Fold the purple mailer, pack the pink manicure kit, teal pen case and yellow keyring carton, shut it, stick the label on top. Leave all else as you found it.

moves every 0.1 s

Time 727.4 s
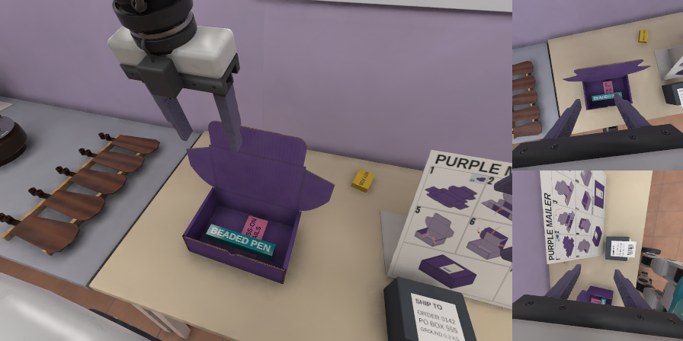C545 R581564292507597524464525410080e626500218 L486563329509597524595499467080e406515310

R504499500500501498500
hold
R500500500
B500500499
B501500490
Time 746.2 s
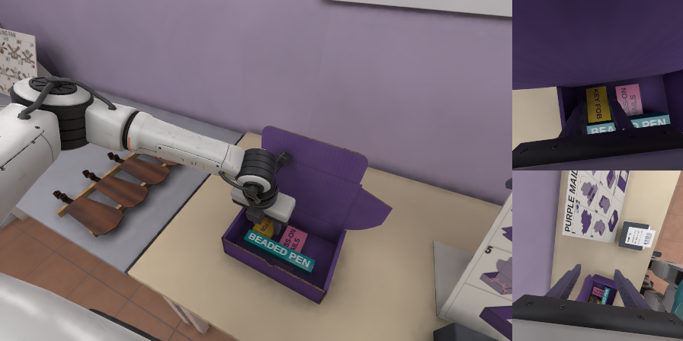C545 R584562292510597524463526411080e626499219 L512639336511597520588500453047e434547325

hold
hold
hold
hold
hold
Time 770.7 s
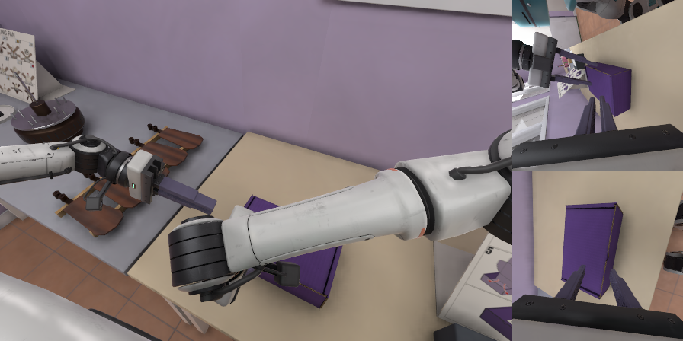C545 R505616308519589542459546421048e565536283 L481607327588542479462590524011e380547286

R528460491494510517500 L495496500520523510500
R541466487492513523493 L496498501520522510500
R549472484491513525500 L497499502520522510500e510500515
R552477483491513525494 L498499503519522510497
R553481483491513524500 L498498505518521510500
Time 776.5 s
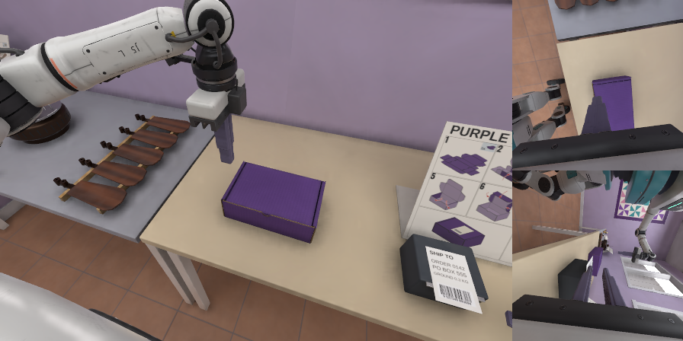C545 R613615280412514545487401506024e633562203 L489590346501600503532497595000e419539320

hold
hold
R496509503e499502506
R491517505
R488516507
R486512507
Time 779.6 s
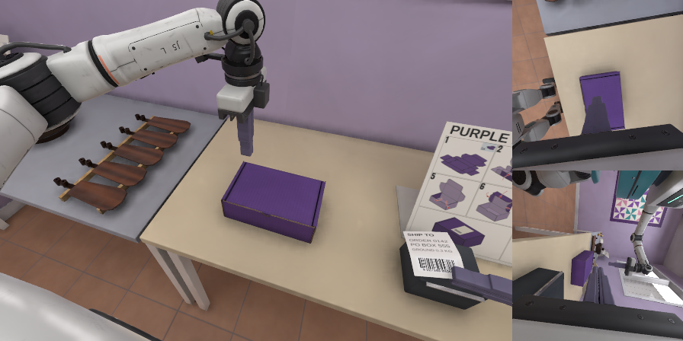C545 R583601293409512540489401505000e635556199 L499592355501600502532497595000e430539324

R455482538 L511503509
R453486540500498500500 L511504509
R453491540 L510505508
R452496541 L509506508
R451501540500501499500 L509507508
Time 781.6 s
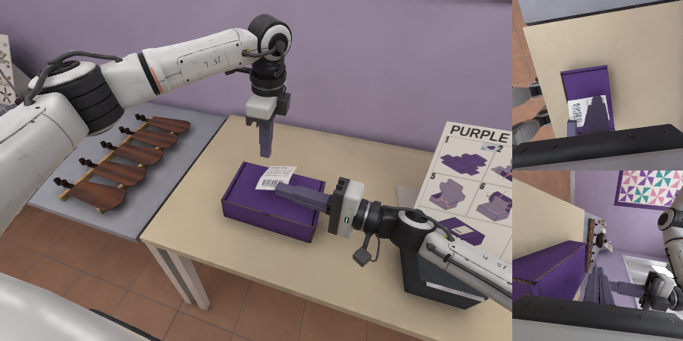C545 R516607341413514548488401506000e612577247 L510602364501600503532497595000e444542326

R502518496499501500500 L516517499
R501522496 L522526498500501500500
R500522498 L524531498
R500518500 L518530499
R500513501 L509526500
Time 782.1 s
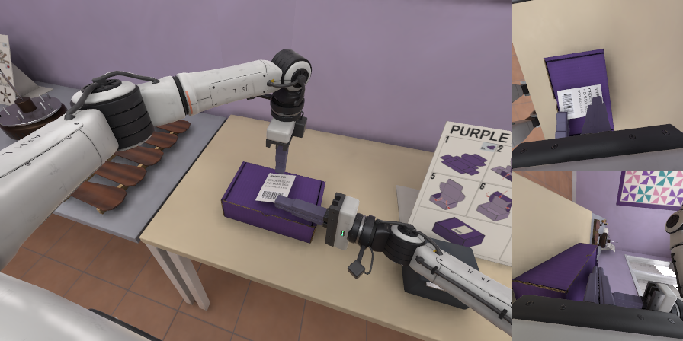C545 R516618340414514549488401507000e609583245 L520616363501600502533498594000e454548325

R500508500 L504521500
L501517500
L500513500
R500500500500500500510 L500511500
L500506500
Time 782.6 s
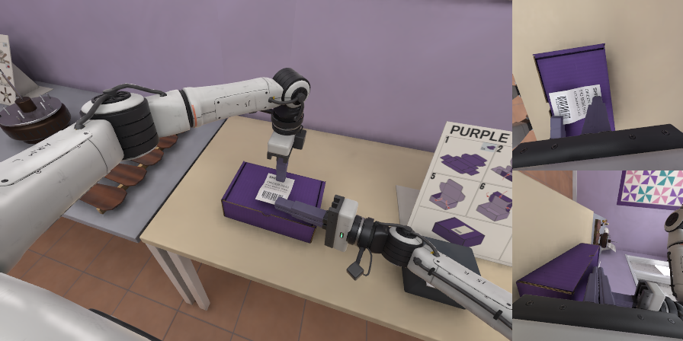C545 R517619340414514549488401507000e608584245 L521623363501600503533497594000e455552324

hold
hold
R500501499
R498500494
R495500488
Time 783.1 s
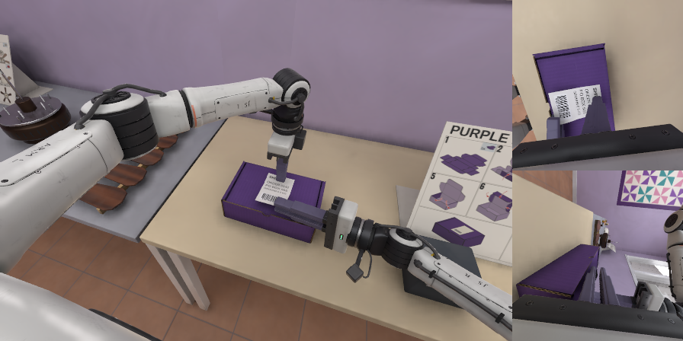C545 R516619338414514549488401507010e608584244 L521623363501600503533497594000e455552324

R489500483499500498500
R485501483498500496500
R482505487497500494500
R483510492496500494500
R488517496497499496500
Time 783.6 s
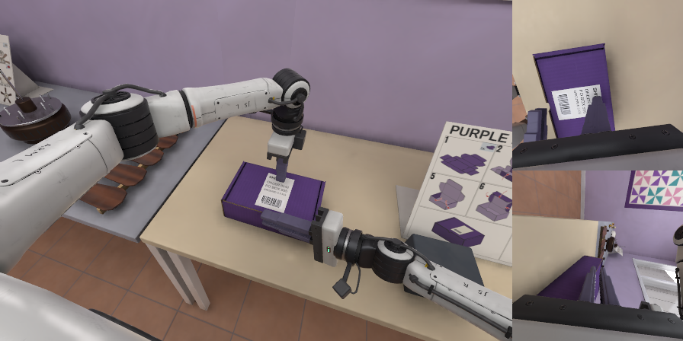C545 R508622331416523548480403512010e611581244 L521623363501600503533497594000e455552324

R497519501
R501515502
R501506503
R501502502
hold
hold
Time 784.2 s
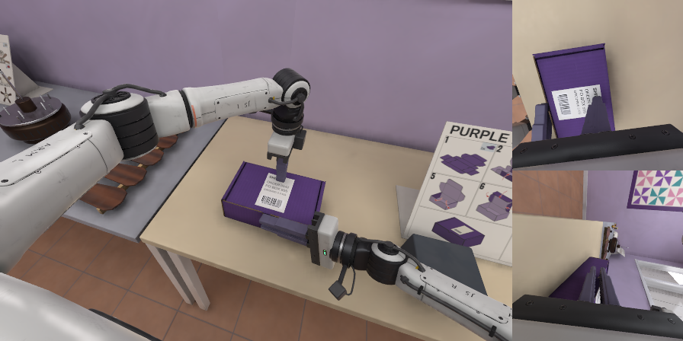C545 R508627332415524548479403512010e608584245 L521623363501600503533497594000e455552324

L498504494
L495503488
L492504479
L490504474
L488504469
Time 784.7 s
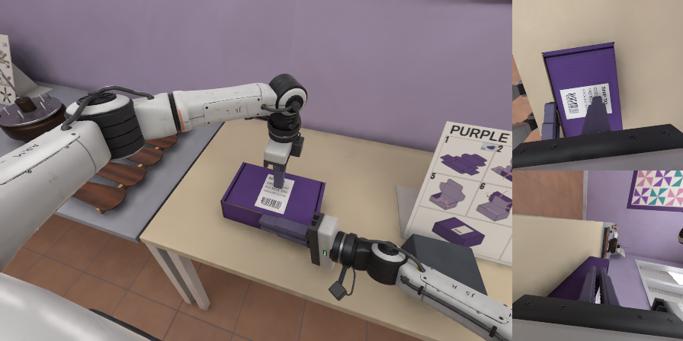C545 R508627332415524547479403512010e608583245 L519624356501600504533496594000e448553324

L487504467
L488504468
L490504472
L492504480
L494503486
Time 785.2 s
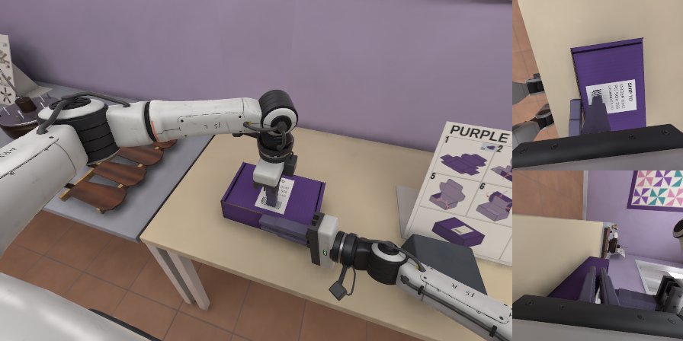C545 R508627332415524547479403512010e608583245 L514624342502600504533496594000e439554324

L496503491
hold
hold
L499503498
hold
L499500498
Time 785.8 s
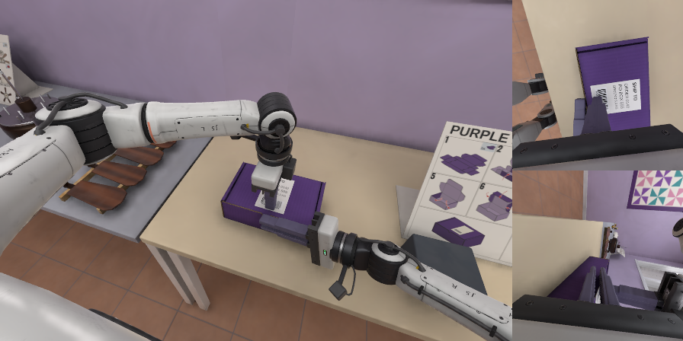C545 R508627332415524547479403512010e608583245 L513624341501600503533496594000e438555324

L499498498
R499500498 L500493500
R499498495 L499487501
R502490493 L492480503
R508479493500500500540 L484474506500500500540
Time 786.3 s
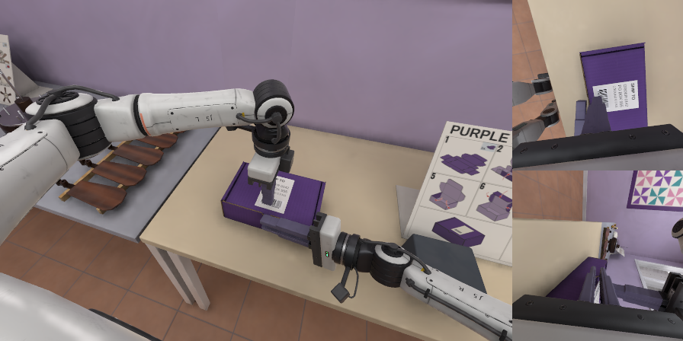C545 R509624330416524548479403512010e610582244 L510617341501600503533497594000e437552324

R513467492500500500540 L478465509500500500540
R516459491500500500540 L474459510500500501540
R517458490500500500540 L473459510500500501540
R516461491500499500528 L475462509499500500540
R512469493 L480469507499500500540
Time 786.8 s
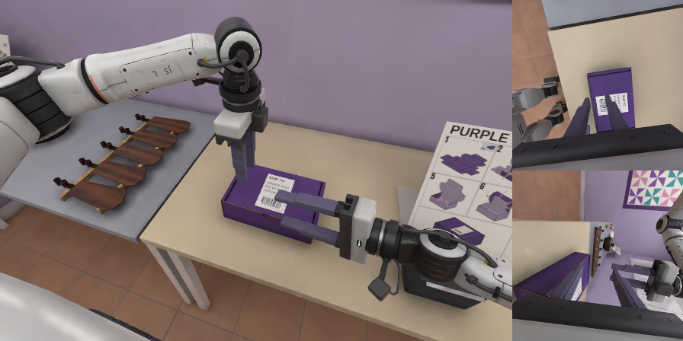C545 R517605326416525548479403512070e623566241 L498598345501600503533497594036e426543323

R508477494 L485478506500500501534
R504488497 L492489503500500501500
L497496501
hold
hold
R500500500
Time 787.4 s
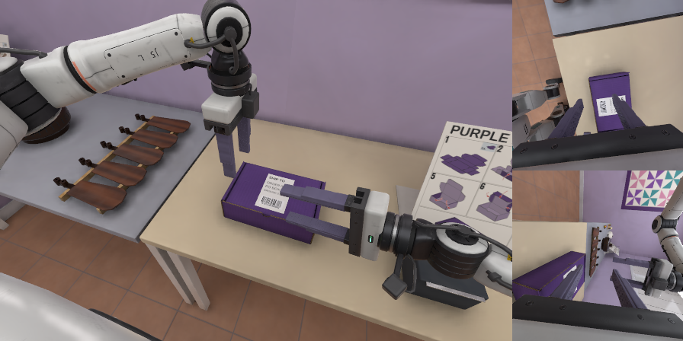C545 R519599324416524548479403512070e625561239 L494592347501600502533498594070e424540322

hold
hold
L501501501
hold
hold
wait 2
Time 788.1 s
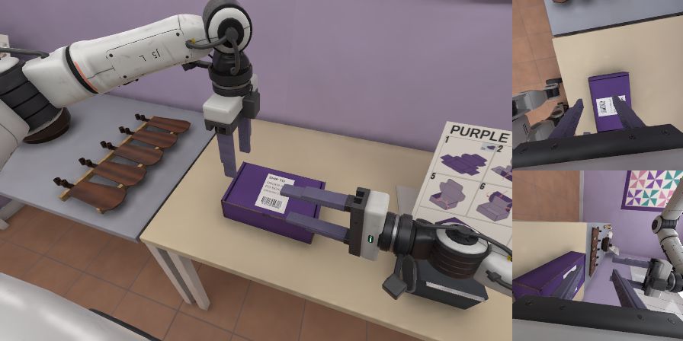C545 R519599324416524548479403512070e625561239 L494592347501600502533498594070e424540322

hold
hold
hold
hold
hold
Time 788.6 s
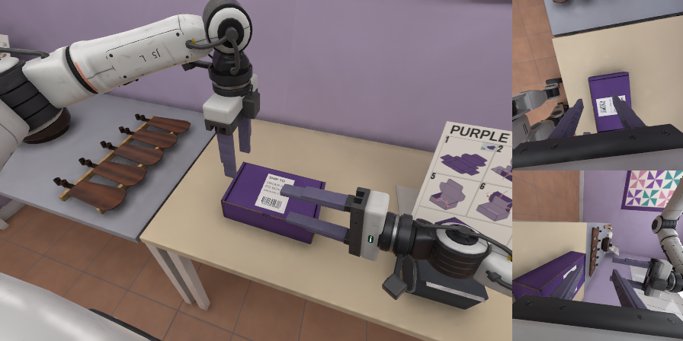C545 R519599324416524548479403512070e625561239 L494592347501600502533498594070e424540322

done
